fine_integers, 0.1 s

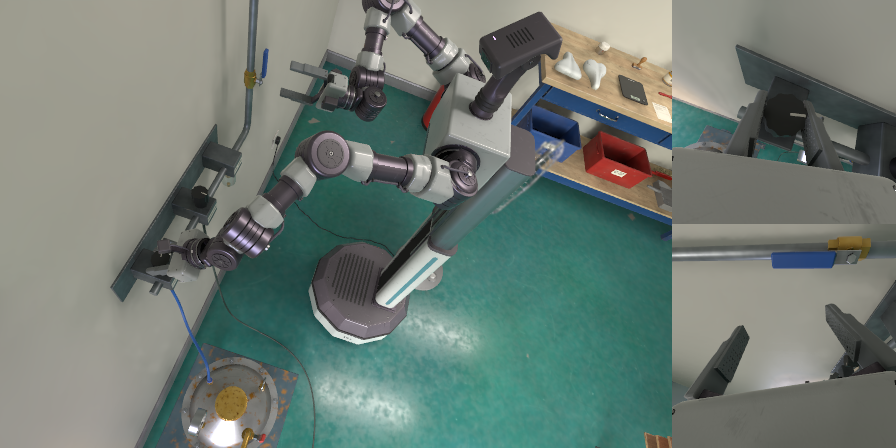R 553 96 1400, 95 27 13, 19 -20 -96, 104. L 693 584 1175, 76 14 -64, 17 -98 0, 41. Camera 374 888 2075, -6 -54 -84, -94 -26 23
55327,9618,139997,-13540,7863,-12421,10398,69294,58423,117493,-27654,-2403,-12958,4142

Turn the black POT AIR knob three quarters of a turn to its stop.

55155,9565,140077,-13529,7857,-12426,10397,68716,58245,117653,-28702,1260,-13582,3178
